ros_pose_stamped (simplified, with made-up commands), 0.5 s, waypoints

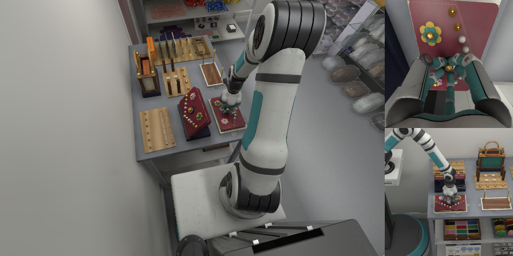R 517 -135 64, 0 0 -100, -77 -64 0, 23, tips 0 -19 146, 16 -10 145, 15 12 145, -7 18 146, -19 -2 145. Base. Head -12 60. Camera 8 172 825, 49 -10 -87, -21 -98 0
pose: {position: {x: 0.5167, y: -0.1355, z: 0.0637}, orientation: {x: 0.905, y: -0.424, z: -0.001, w: 0.001}}
gripper: {position: 0.0230}
thumb: {thumb_x: 0.0000, thumb_y: -0.0192, thumb_z: 0.1456}
index: {index_x: 0.0157, index_y: -0.0095, index_z: 0.1450}
middle: {middle_x: 0.0153, middle_y: 0.0123, middle_z: 0.1453}
ring: {ring_x: -0.0075, ring_y: 0.0182, ring_z: 0.1456}
little: {little_x: -0.0195, little_y: -0.0019, little_z: 0.1452}
base: {forward: 0.0000, left: 0.0000, turn_left: 0.000}
head: {pan: -0.207, tilt: 1.048}

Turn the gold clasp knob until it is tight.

pose: {position: {x: 0.5171, y: -0.1355, z: 0.0851}, orientation: {x: 0.906, y: -0.424, z: -0.001, w: 0.001}}
gripper: {position: 0.0307}
thumb: {thumb_x: 0.0000, thumb_y: -0.0247, thumb_z: 0.1465}
index: {index_x: 0.0229, index_y: -0.0074, index_z: 0.1460}
middle: {middle_x: 0.0142, middle_y: 0.0198, middle_z: 0.1463}
ring: {ring_x: -0.0139, ring_y: 0.0203, ring_z: 0.1464}
little: {little_x: -0.0231, little_y: -0.0073, little_z: 0.1461}
base: {forward: 0.0002, left: 0.0000, turn_left: 0.000}
